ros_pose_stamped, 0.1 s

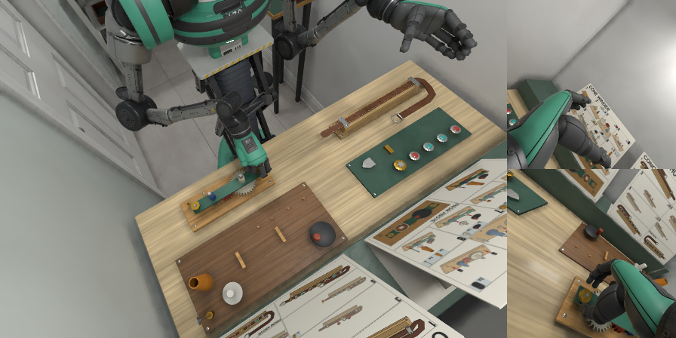R 374 -118 74, -1 0 -100, 100 -4 -1, 37, tips 15 21 124, 23 73 125, 6 72 125, -10 40 66, -21 39 59. L 486 260 391, 80 -60 -5, -60 -80 -2, 96, tips 15 12 123, 21 -106 124, 4 -106 125, -13 -107 122, -28 -104 102. Base. Camera 684 -247 770, -40 14 -91, 51 86 -9
right_pose: {position: {x: 0.3744, y: -0.1181, z: 0.0741}, orientation: {x: -0.720, y: -0.694, z: 0.004, w: 0.004}}
right_gripper: {position: 0.0365}
right_thumb: {thumb_x: 0.0146, thumb_y: 0.0209, thumb_z: 0.1243}
right_index: {index_x: 0.0234, index_y: 0.0727, index_z: 0.1251}
right_middle: {middle_x: 0.0064, middle_y: 0.0721, middle_z: 0.1252}
right_ring: {ring_x: -0.0096, ring_y: 0.0403, ring_z: 0.0659}
right_little: {little_x: -0.0211, little_y: 0.0387, little_z: 0.0591}
left_pose: {position: {x: 0.4859, y: 0.2598, z: 0.3914}, orientation: {x: 0.684, y: -0.236, z: 0.658, w: 0.209}}
left_gripper: {position: 0.0960}
left_thumb: {thumb_x: 0.0151, thumb_y: 0.0120, thumb_z: 0.1231}
left_index: {index_x: 0.0211, index_y: -0.1056, index_z: 0.1242}
left_middle: {middle_x: 0.0040, middle_y: -0.1062, middle_z: 0.1253}
left_ring: {ring_x: -0.0126, ring_y: -0.1069, ring_z: 0.1215}
left_little: {little_x: -0.0281, little_y: -0.1044, little_z: 0.1022}
base: {forward: 0.0000, left: 0.0000, turn_left: 0.000}

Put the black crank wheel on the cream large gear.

right_pose: {position: {x: 0.3746, y: -0.1176, z: 0.0834}, orientation: {x: -0.720, y: -0.694, z: 0.005, w: 0.004}}
right_gripper: {position: 0.0364}
right_thumb: {thumb_x: 0.0141, thumb_y: 0.0212, thumb_z: 0.1242}
right_index: {index_x: 0.0238, index_y: 0.0726, index_z: 0.1251}
right_middle: {middle_x: 0.0064, middle_y: 0.0725, middle_z: 0.1252}
right_ring: {ring_x: -0.0097, ring_y: 0.0406, ring_z: 0.0652}
right_little: {little_x: -0.0207, little_y: 0.0388, little_z: 0.0590}
left_pose: {position: {x: 0.4860, y: 0.2598, z: 0.3914}, orientation: {x: 0.684, y: -0.236, z: 0.658, w: 0.209}}
base: {forward: -0.0001, left: -0.0002, turn_left: 0.000}
